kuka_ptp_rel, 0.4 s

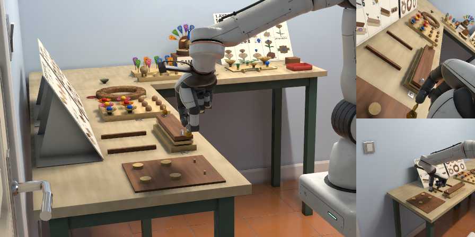R joints 0 -1 114 -65 87 80, 504 -140 100, 1 -1 -100, -4 -100 1, 21, tips 23 36 155, 24 94 157, 9 64 89, -14 61 79, -31 59 72. Torso joints 340. Base. Camera 905 1393 562, -23 -94 -26, -97 24 -3

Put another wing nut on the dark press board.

PTP_REL {A1 12.08, A2 -0.43, A3 0.47, A4 2.08, A5 -10.10, A6 -6.49}
GRIP(6.2)
